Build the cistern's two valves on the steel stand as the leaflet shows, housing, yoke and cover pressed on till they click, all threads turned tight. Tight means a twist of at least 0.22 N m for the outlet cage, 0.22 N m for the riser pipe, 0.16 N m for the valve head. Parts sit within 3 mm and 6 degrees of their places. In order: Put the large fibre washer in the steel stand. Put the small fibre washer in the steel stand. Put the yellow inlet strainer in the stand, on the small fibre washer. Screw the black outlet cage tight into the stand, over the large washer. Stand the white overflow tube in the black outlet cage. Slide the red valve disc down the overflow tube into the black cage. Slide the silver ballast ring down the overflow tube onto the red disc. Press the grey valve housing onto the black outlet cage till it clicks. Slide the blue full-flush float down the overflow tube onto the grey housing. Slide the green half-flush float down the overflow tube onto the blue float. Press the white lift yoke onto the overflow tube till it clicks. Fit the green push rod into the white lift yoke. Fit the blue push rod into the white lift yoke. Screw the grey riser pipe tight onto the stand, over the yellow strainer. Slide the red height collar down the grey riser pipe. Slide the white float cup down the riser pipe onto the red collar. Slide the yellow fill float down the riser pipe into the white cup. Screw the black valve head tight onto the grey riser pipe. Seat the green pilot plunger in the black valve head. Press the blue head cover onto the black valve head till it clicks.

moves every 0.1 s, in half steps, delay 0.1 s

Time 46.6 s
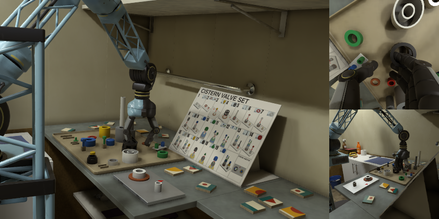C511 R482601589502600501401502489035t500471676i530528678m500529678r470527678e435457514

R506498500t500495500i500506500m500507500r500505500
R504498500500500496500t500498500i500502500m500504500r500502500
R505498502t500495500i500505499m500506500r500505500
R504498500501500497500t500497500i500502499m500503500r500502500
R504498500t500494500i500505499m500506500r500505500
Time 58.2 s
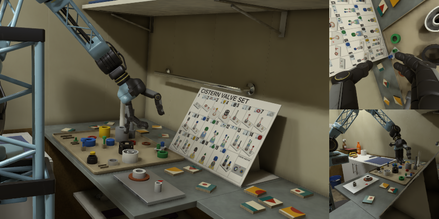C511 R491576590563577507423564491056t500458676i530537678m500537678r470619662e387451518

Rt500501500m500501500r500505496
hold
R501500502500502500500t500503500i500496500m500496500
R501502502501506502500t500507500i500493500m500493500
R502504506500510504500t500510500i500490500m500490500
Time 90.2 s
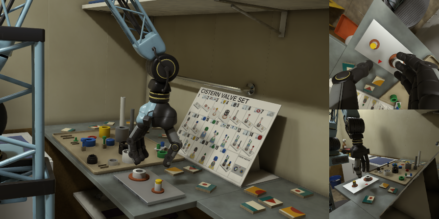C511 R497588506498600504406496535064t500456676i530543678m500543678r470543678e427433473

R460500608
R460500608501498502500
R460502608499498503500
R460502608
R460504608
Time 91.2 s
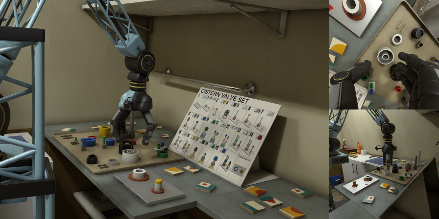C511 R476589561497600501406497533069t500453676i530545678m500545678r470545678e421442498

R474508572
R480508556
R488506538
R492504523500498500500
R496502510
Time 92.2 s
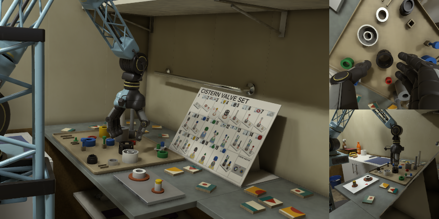C511 R469591579496600501406496532069t500453676i530545678m500545678r470545678e420447508

R501510502
R499522503
R498530501
R499530498
R500524500
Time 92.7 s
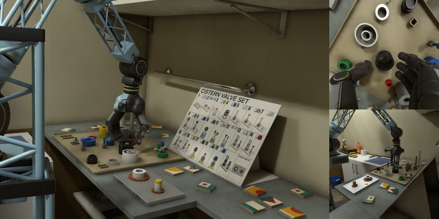C511 R469596579496600501406496532069t500453676i530545678m500545678r470545678e421449510

R500516500
R498510501
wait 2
R500500500t500502500i500498500m500498500r500498500
Rt500505500i500495500m500495500r500495500
Rt500509500i500491500m500491500r500491500
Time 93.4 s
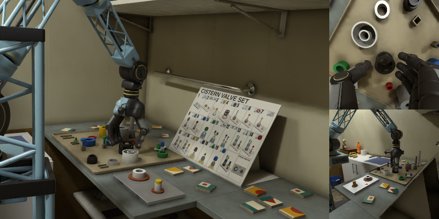C511 R469599579496600501406496532069t500453676i530545678m500545678r470545678e422450512

Rt500511500i500489500m500490500r500490500
Rt500504499i500498499m500498499r500498499
Rt500501500i500499500m500499500r500499500
Ri500498500r500497500
Rt500504500i500497500m500497500r500498500
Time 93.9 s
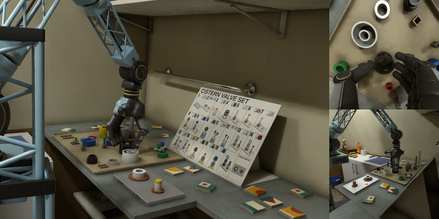C511 R469599579496600501406496532055t500460676i530537678m500538678r470537678e422450512

Rt500510498i500495499m500494499r500495499
Rt500516496i500494498m500492498r500494498
Ri500494499m500491498
Rt500513497i500494499m500487498r500494499
Rm500484498
Rt500510498m500483497
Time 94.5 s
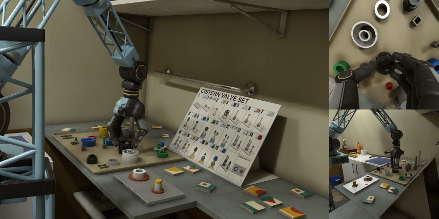C511 R469599579496600501406496532051t500466675i530530677m500541678r470530676e422450512

Rt500509498m500487498
Rt500508499i500499500m500488498r500501501
R500496500t500505499i500501501m500490498r500502501
R500488500t500504500i500502501r500502501
R501472493t500503500i500503501m500491499r500502501
R505458481500494500500t500502500
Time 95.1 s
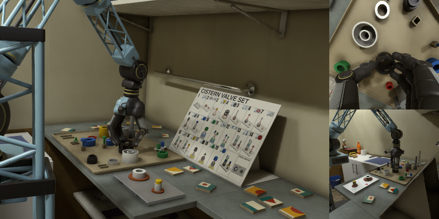C511 R470598579496600501406496532052t500465676i530529677m500540679r470529677e422450511

R512448460500488500500i500502500m500492499r500502500
R518448438500482500500t500502499i500502500m500493499r500502500
R523452419500476500500m500494499r500502500
R526462407501474502500m500492499r500501500e498466434
R528478402498472501500t500506499i500499500m500491498r500499500
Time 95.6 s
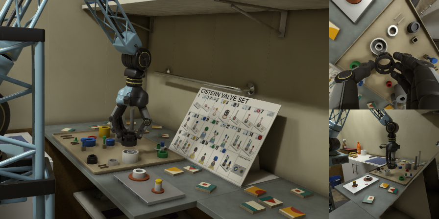C511 R474586565496600501402496518053t500463676i530532678m500539679r470531678e421442499

R528492400498472501500t500509498i500497499m500489498r500497499
R528504400498472501500t500512497i500496499m500489498r500496499
R528514402498472501500
R525520409498474501500t500509498m500490498r500499500
R523522419498476501500t500507499i500500501m500490498
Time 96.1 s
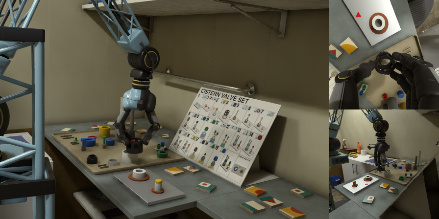C511 R481586541496600500400496494051t500465675i530528677m500539679r470528677e423436485

R519518431500480500500t500505499i500501500m500491498r500501500
R514514446500484500500t500504499r500502500
R510510461499490498500t500503499i500502500m500492498
R508506477499494498500t500503500m500492499r500502501
R504504488t500506499i500501500m500490498r500500501
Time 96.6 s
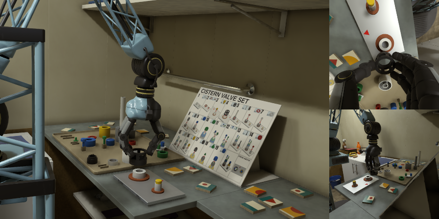C511 R485590526496600500402496479052t500464676i530530677m500539678r470530677e426435479

R500502496498498501500t500509498i500498500m500489498r500498500
R501502497t500510498m500489498
Rt500509498
R499500498t500507499i500500501m500491499
Rt500506499i500501500r500501500
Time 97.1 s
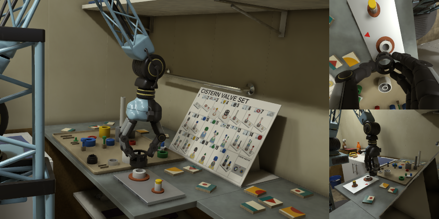C511 R486590525496600499403495478051t500464676i530528677m500539678r470529677e427436479

Rt500504499i500502500m500492499r500502500
Rt500503499i500502500
Rt500502500m500493499r500502501
Rt500503499m500491498r500501500
Rt500506499i500499500m500490498r500499500
Rt500507499
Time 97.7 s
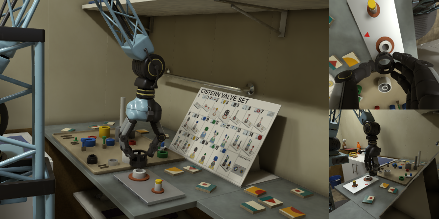C511 R486590525496600499403496478052t500463676i530530677m500539679r470531678e427435479

Rt500508499
hold
R501500493t500507499m500492499
R502500484t500505499i500501500r500501500
R504500468t500504499m500493499
R506498458t500503499i500502500r500502500
R506500458501500502500t500502499m500493499
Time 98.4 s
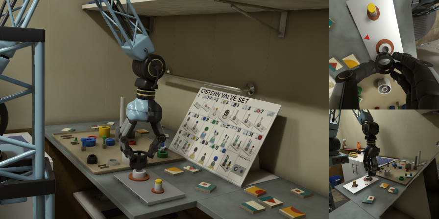C511 R486590522496600499403495478052t500464676i530530677m500539679r470530678e427435478

R505500465t500503499
R502506480t500506499i500499500m500491498r500499500
R501508491t500509498i500497500m500490498r500497500
R502510499t500511498m500489498
R500508500
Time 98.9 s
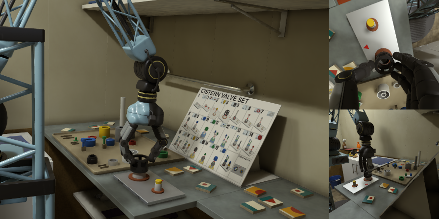C511 R487591514495600499403495478052t500463676i530531677m500538679r470531678e427434475

R500506500t500508498m500491498
R500504500t500505499i500501500r500501500
R500502500t500503499i500502500m500492498r500502500
Rt500502500i500503500m500492499
Rm500493499r500502500
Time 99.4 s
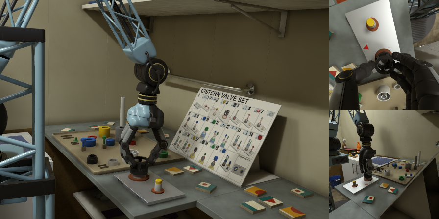C511 R487593515495600499403495478052t500465676i530529677m500539679r470529678e428435476

R500500500t500504499i500501500m500491499r500501500
Rt500507499i500499500m500491499r500499500
R500502500t500508498i500498500m500490498
R500506500
R500510500m500492499
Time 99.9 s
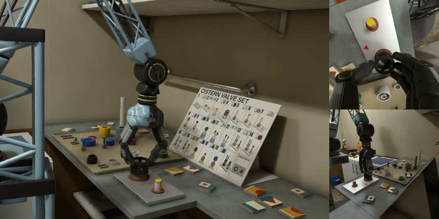C511 R487593514495600499403495478052t500464676i530530677m500538679r470530678e429435476

R500510500t500505499
R500508500t500504499i500501500m500492499r500501500
hold
Rt500503499i500502500m500493498
hold
Rt500505499i500500501m500491498
R500500500500508500500t500508499i500498500m500489499r500498500
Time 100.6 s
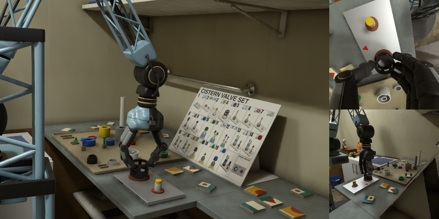C511 R487595514495600499403495478052t500463676i530531677m500539678r470530678e430436477

R499500498500542500500t500510498i500497499m500488498r500497499
R499500498500582500500t500509498
R498500496500602500500t500507499i500499500m500491499r500499500
R497500497500604500500t500505499i500501500r500502500
R497500497498604501500t500504500i500502501m500492499r500502501e479500522
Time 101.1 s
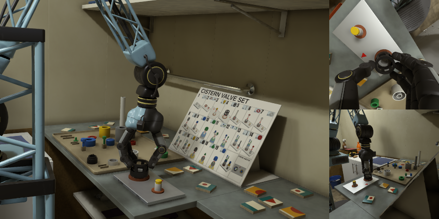C511 R487595514495600502403495524051t500464676i530528677m500539679r470528677e428436478

R497500499498604501500t500503500r500502501
R496502500500602500500i500502500
R497500499499600498500t500504499m500493499r500501500
R496500500500600500500t500503499m500494499r500501500
R496502500500600500500t500504499
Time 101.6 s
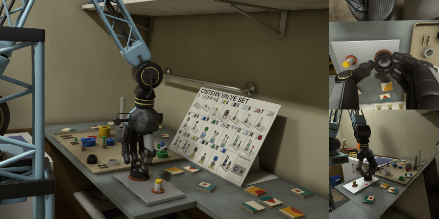C511 R487595514498600505460495591052t500463676i530531677m500538679r470531678e422435483

R497500499500598500500t500506499m500492499r500500499
R496500502500598500500t500508498i500498500m500491498r500498499e469506535
R496502502500598500500t500509498m500490498
R496502502499598498500
R497500503497598499500
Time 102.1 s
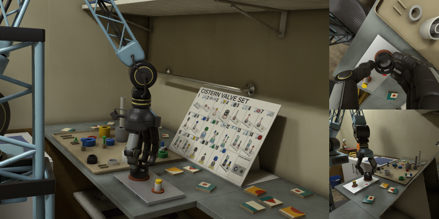C511 R486595514502600505545494589051t500463676i530530677m500538679r470530677e415436490

R497500503500600500500t500507499m500491498
R500500504500600500500t500506499
R499500503500598500500i500501500m500492498
R500500504500600500500t500505499r500501500e456532566
R502500504500602500500
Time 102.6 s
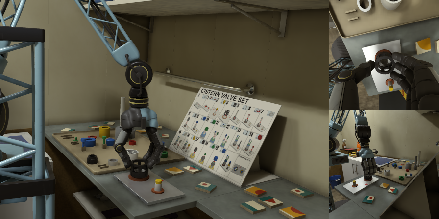C511 R486595514505600502597495523052t500464676i530529677m500539679r470529677e406440501

R502500504499602498500
R502500504497602499500m500490498
R502500504500604500500t500506499r500499500
R503500503500604500500i500499500m500489498
R503500501500604500500t500507498e469562571
